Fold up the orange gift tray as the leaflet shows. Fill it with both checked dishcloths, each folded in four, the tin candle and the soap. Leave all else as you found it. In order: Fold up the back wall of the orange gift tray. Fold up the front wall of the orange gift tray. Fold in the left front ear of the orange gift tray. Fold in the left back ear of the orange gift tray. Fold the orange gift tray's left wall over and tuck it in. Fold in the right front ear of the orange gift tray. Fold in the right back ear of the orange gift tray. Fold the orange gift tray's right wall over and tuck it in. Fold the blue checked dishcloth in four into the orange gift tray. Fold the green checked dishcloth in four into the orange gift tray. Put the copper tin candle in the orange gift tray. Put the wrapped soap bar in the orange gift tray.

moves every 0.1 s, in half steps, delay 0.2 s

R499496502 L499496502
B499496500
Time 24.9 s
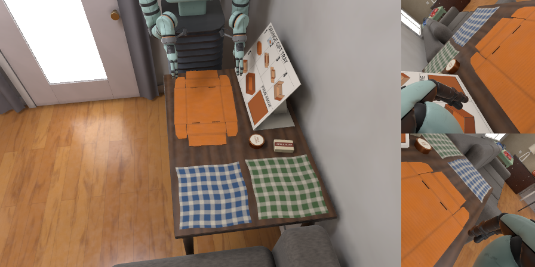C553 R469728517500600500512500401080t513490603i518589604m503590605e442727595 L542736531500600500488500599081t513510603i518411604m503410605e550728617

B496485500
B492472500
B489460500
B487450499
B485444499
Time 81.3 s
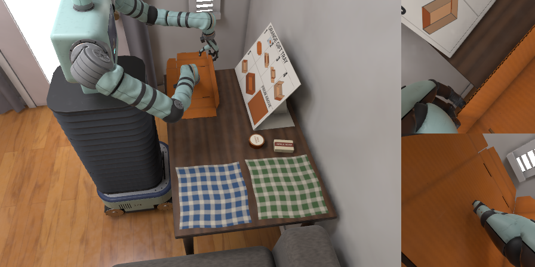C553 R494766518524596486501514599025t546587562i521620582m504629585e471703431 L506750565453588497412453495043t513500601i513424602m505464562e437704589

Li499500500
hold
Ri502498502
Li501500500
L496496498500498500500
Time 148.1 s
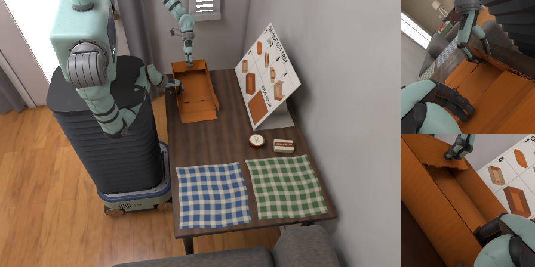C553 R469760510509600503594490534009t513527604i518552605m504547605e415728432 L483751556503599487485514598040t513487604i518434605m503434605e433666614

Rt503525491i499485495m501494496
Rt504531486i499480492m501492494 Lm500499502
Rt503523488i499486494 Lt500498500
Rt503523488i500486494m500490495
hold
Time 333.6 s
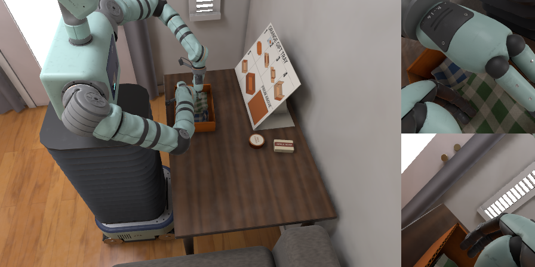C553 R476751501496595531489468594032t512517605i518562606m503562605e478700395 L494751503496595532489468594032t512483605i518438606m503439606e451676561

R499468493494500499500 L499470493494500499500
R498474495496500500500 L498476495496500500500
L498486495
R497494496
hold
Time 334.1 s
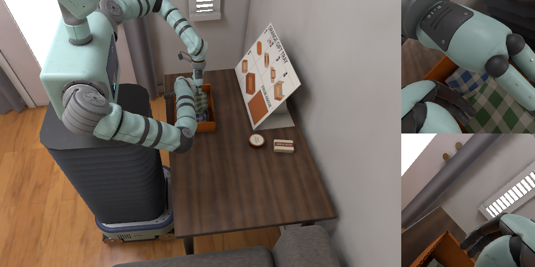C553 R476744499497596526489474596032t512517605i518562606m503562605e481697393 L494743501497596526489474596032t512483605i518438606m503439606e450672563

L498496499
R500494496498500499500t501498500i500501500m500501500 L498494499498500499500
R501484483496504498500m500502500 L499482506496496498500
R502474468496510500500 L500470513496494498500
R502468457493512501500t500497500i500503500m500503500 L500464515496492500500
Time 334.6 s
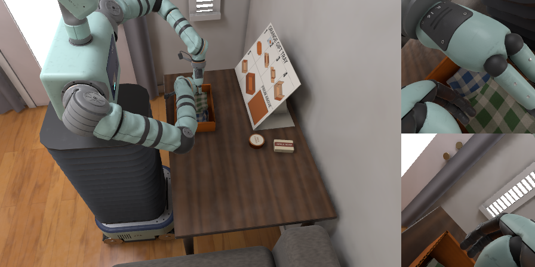C553 R476743498497597525489475596033t513516605i518562606m503562605e481696393 L494743501497597525488475596032t512483605i518438606m503439606e450671564

R505464452491512500500t500499500i500501500m500501500 L499460517496492500500
R508462451491514500500t500495500i500505500m500504500 L499456517494492499500
R508462451491514500500t500499500i500501500m500501500 L500456520492490498500
R508462449491514500500t500494500i500506500m500506500 L499456522492488498500
R511466448491516500500t500499500i500501500m500501500e506486463 L499458522494488499500
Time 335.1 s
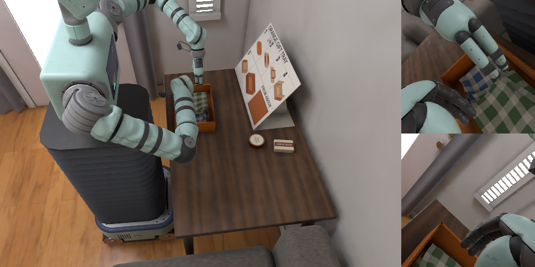C553 R478734486500598519501481598040t513513605i518566606m503566606e483695383 L494733506496598520481480596032t512483605i518438606m503439606e445665568

R513470449491516500500t500493500i500506500m500506500e504488467 L498460519494490499500
R514474451491516500500t500498500i500502500m500502500 L496460518495490497500
R517476453493518501500t500493500i499506500m500506500 L495460520495488497500
R520478452495520502500t500497500i499503500m500503500 L495462520496486498500
R526480453496520503500t500495500i500505500m500505500 L493462519498486499500
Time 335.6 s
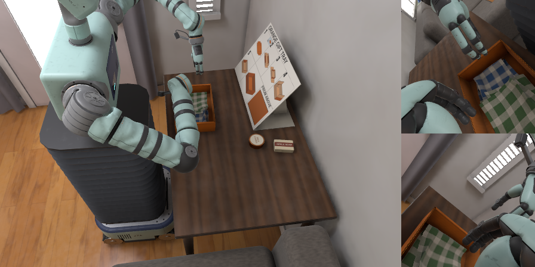C553 R481727474502599512514488598050t513508605i518571606m503571606e485691373 L494723511496599514471486595032t512483605i518438606m503439606e438656572

R535480454497520501500t500496500m500504500 L493462519496486498500
R541482455497520501500t500495500i500504500m500505500 L493462519496486498500
R545482455497522501500i500504500m500504500 L493462519496486498500
R551482457497522501500t500497500m500503500 L492464518496488498500
R558482461497520501500t500496500i500504500m500504500 L490466517498488499500
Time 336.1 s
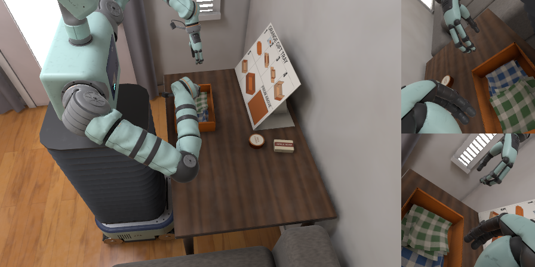C553 R490722461502600508533492594062t513502605i518576606m503577606e485687362 L493713517497599510458490590032t512483605i518438606m503439606e430647575

R562484461497520501500 L490466517498486499500
R566484462497520501500t500497500i500503500m500504500 L488468516496486498500
R569484466497520501500 L486470516496486498500
R573486470497520501500t500497500i500503500m500503500 L489470515496486498500
R575488471497520501500 L487472514496488498500
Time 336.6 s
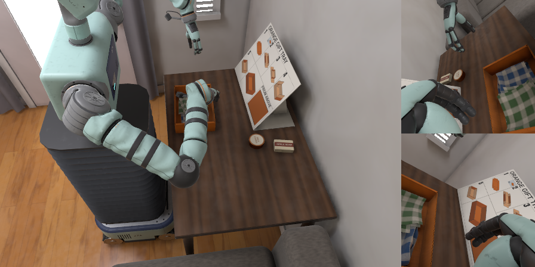C553 R509718450501600505553495585074t512496605i518582606m503583606e486681355 L490704523497600506446493584032t512483605i518438606m503439606e421638575

R576488474498520499500t500497499i500503499m500503499 L485476513498488499500
R577490476498518499500 L488478512498488499500
R576492478497518501500t500497499i500502499m500503499 L486478511496488498500
R576492483498518499500 L487480509496490498500
R573494485498516499500t500499500i500501500m501501501 L487484509498490499500
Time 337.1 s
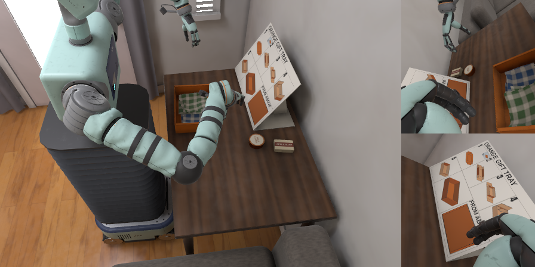C553 R530715443501600503567498574080t512493604i518586605m503586605e488675355 L487697527498600503436497577032t512483605i518438606m503439606e413629574

R570494486498514499500t501499500i500502500m501501501 L485486508498490499500
R569494488498514499500i499500500m500500501 L486488507499490497500
R564496490498514499500t500499500i500501500m500502500 L489488506498492499500
R556496493498512499500 L489490506498494499500
R533498496t500499500 L492494503498496499500
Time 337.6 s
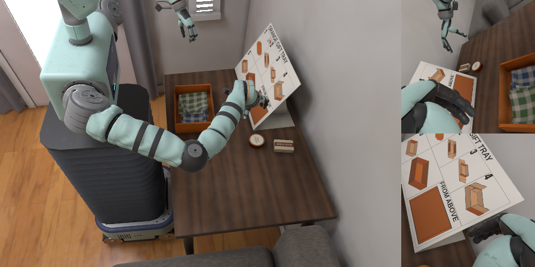C553 R551715440499600501578500563080t513491604i518587605m504588606e491672362 L484694529500600501429499570032t512483605i518438606m503439606e407622571

R508498497499502497500 L496496498500498500500
L497496496
hold
hold
hold
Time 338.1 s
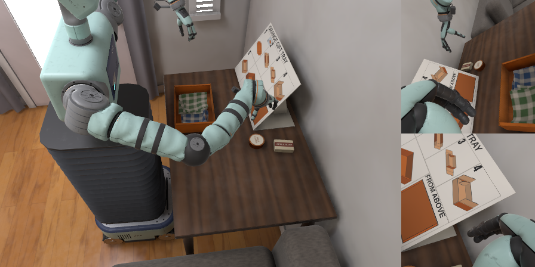C553 R557715439500600500580500560080t513490603i518588605m503590605e493671366 L483693530500600500427500568032t512483605i518438606m503439606e405620570

R498502499 L498502499
R498514499e501524503 L499512497e506514501
R498530499e504546502 L499528497e508524497
R499544497e507558499 L499542497499500502500e509532495
R501552498e507562499 L501548498e511538496
R499548497e508560497 L501546498e509536495
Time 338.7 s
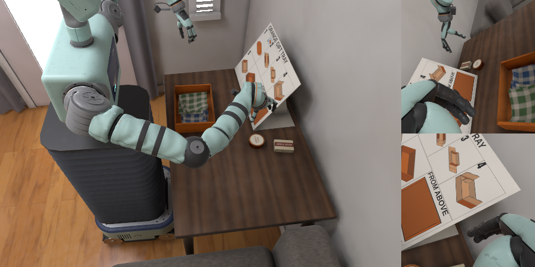C553 R557719439500600500580500560080t513490603i518588605m504590605e493676367 L483697530500600500427500568032t512483605i518438606m503439606e406623570

R496542498500500500500e509554495 L498542499e507534494
R496536498e511550496 L495538497e505532494
R499532497e511548496 L496534498e505532494
R499534497e511548496 L498534499e505534494
R499536497e511548494 L497534496e505534494
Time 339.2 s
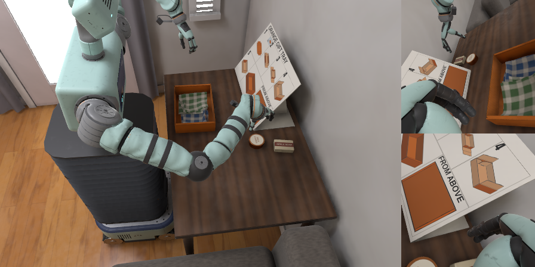C553 R557733439500600500580501560080t513490603i518588605m504590605e495692365 L483711530499600500427500568032t512483605i518438606m503439606e408632568

R498534499e511550494 L497534496e503536495
R496528498e514548493 L496530498e499538493
R497518496e517542492 L496520500501500498500e492536489
R496502498e511524496 Le492524494
Re504506500
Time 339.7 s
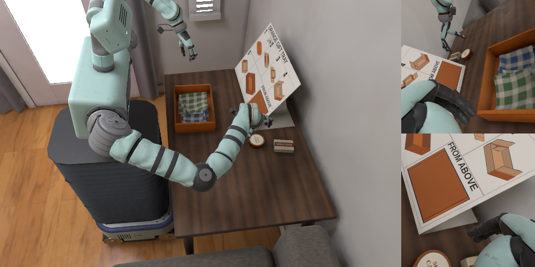C553 R557743439500600500580500560080t513490603i518588605m504590605e498705363 L483721530499600500427500568032t512483605i518438606m503439606e407641566

hold
hold
hold
R501510498t500501500i500501500m500499500
R500520500t500501500
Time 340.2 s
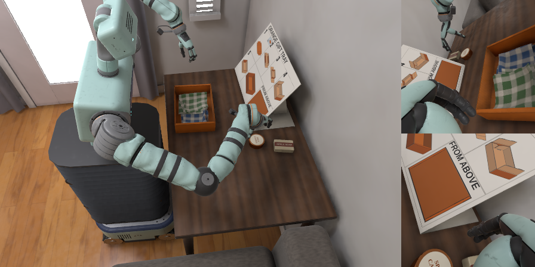C553 R557743439500600500580500560080t513490603i518588605m504590605e500708362 L483722530500600500427500568032t512483605i518438606m503439606e405643564

R500526500t499500500
R500526500501500498500t500499500
R497528501
R498532499t500501500i500499500m500499500
R498532499
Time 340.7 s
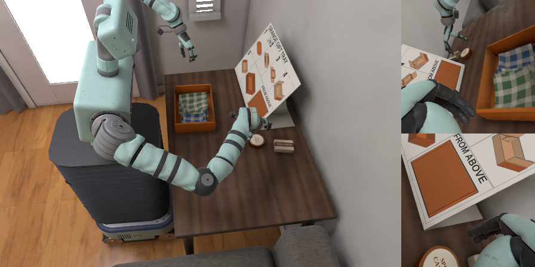C553 R557748439500600500580500560080t513490603i518588604m504589605e499711363 L483722530500600500427500568032t512483605i518438606m503439606e406644564

R498530499t500502501i500498501m500498500
R498528499m500498500
R499526497t500502501m500497500
R499524497m500498500
R498518499i500499500
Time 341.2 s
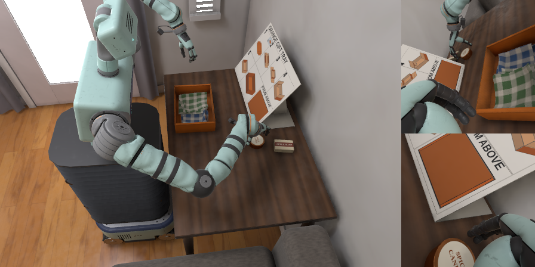C553 R557757440500600500580500560080t513491604i518587605m504588605e497716364 L483722530500600500427500568032t512483605i518438606m503439606e406644564

R496510498
hold
hold
Rt500503500i500497500m500497500
Rt500509500i500491500m500492500
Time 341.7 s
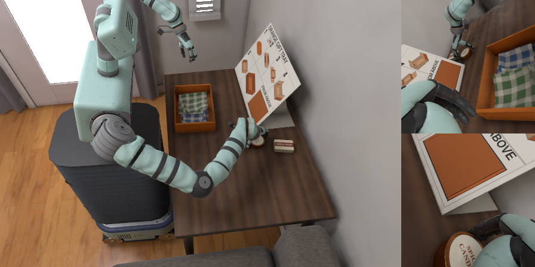C553 R557762440500600500580500560080t513493604i518585605m504586605e496718365 L483722530500600500427500568032t512483605i518438606m503439606e406644564

Rt500512500i500488500m500488500
Rt500504501i500498501m500499500
Rt500511501i500493501m500496500
Rt501518500i500489500m500495500
Rt501520498i500486499m500493499
hold
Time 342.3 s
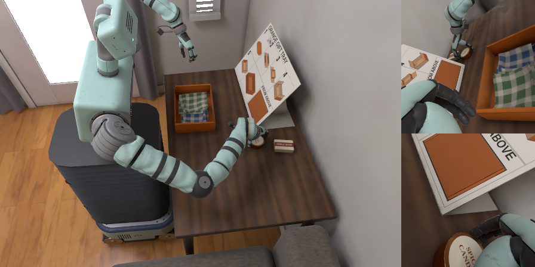C553 R557762440500600500580500560063t513502605i518577606m504578605e496718365 L483722530500600500427500568032t512483605i518438606m503439606e406644564

hold
Ri499488500m500495500
hold
hold
R498480499
R496464500
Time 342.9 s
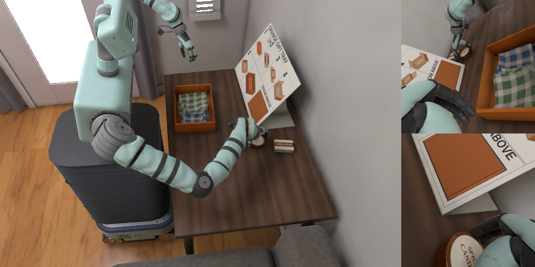C553 R557762440500600500580500560058t513505605i518575606m503576605e496718365 L483722530500600500427500568032t512483605i518438606m503439606e406644564

R491458500
R487456499
R484458501502498501500
R480462504
R471462506500498500500
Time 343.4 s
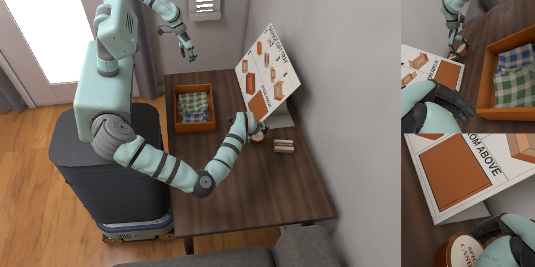C553 R556754440500600500580500560058t513505605i518575606m503576605e497715363 L483722530500600500427500568032t512483605i518438606m503439606e406644564

R462462511
R453462516499498502500 L496496498
R448464518
R445468519500498500500
R442474519500496500500
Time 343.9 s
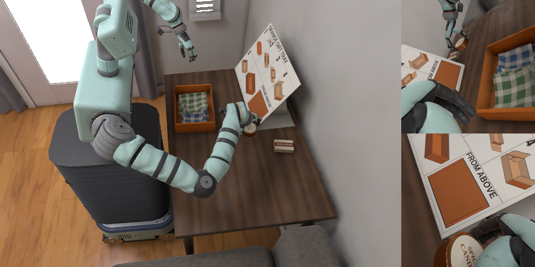C553 R547744443500600500579500561058t513505605i518575606m503576605e498711361 L483722530500600500427500568032t512483605i518438606m503439606e406644564

R442482521
R443490522
R443494524499496502500
R439496527
R435498530502496501500
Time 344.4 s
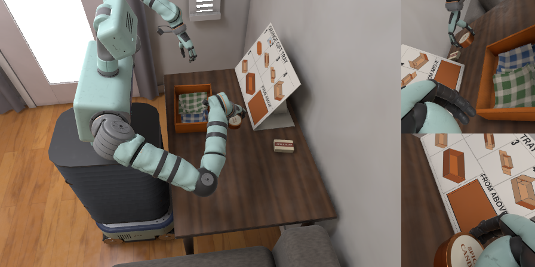C553 R531739449500600500578500563058t513505605i518575606m503576605e499710362 L483722530500600500427500568032t512483605i518438606m503439606e406644564

R435498531502496501500
R435498531500496500500
R435498531500496500500
R436498532500496500500
R439496531500496500500t500517500
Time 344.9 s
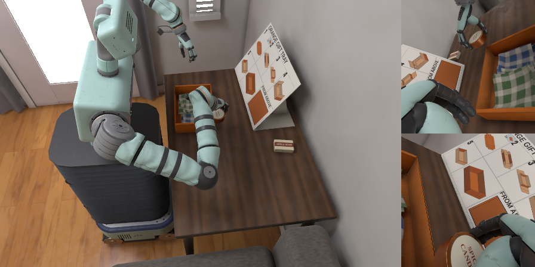C553 R513739458500600500575499566058t513505605i518575606m503576605e500711369 L483722530500600500427500568032t512483605i518438606m503439606e406644564

R443498528499496502500
R446500526499496502500
R452498522
R458498520502498501500
R462502515500496500500
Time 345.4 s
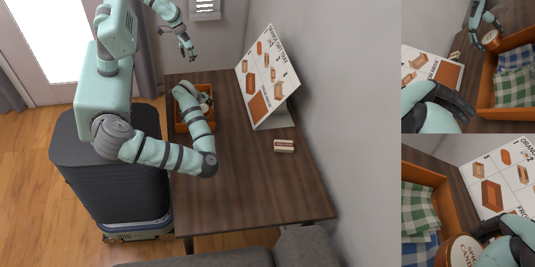C553 R498740467500600500573500568058t513505605i518575606m503576605e502712380 L483722530500600500427500568032t512483605i518438606m503439606e406644564

R468510512
R474526508
R478540505
R486544502
R494540499
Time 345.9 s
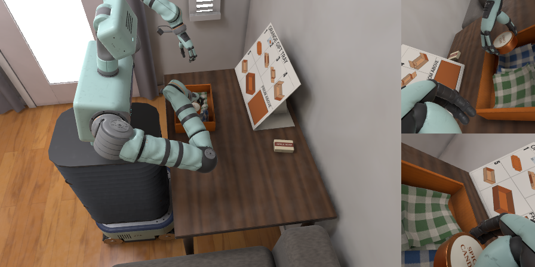C553 R489745471500600500572500569058t513505605i518575606m503576605e500715386 L483722530500600500427500568032t512483605i518438606m503439606e406643564

R498536499
R499532497
R499516497
hold
hold
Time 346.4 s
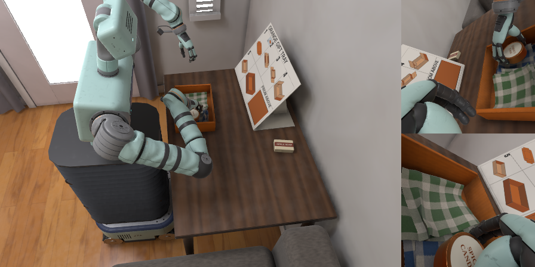C553 R488756471500600500572500569058t513505605i518575606m503576605e497722385 L483722530500600500427500568032t512483605i518438606m503439606e406644564

hold
R496498498
R496504498
R499508497
R499508497
R498506499
R498506499t501518499m500494500
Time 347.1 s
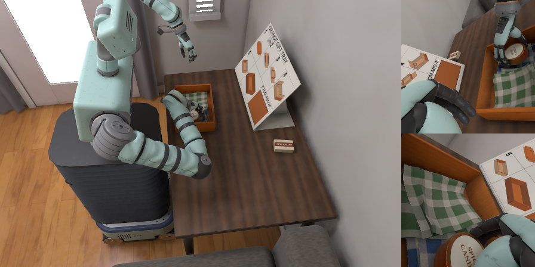C553 R488757471500600500572500569058t513505605i518575606m503576605e496723384 L483722530500600500427500568032t512483605i518438606m503439606e406644564

R498506499
R499504497
R499502497
R498502499
R496502498
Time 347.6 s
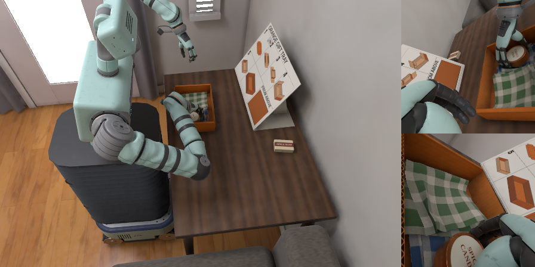C553 R488759471500600500572500569058t513505605i518575606m503576605e495724384 L483722530500600500427500568032t512483605i518438606m503439606e406644564

hold
R499500497
R499502497
hold
R499496497
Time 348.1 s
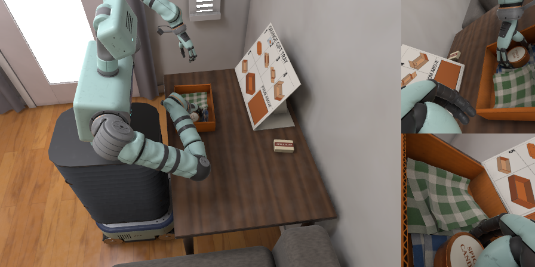C553 R488760471500600500572500569058t513505605i518575606m503576605e495725384 L483722530500600500427500568032t512483605i518438606m503439606e406644564

hold
R498498499
R498498499
hold
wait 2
Rt501511500i499493501m500497500
